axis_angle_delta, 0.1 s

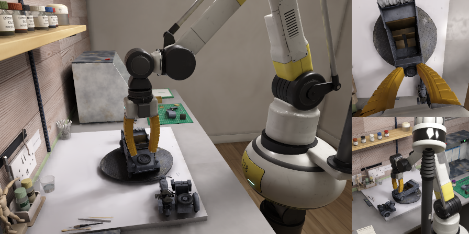R 526 33 95, 0 0 -100, -99 -15 0, 37. Camera 556 715 467, -17 -92 -36, -98 18 1

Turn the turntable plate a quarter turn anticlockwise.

position: 0.0 -0.1 0.0; rotation: 0.93 0.36 0.01 0.1; gripper: 3.5
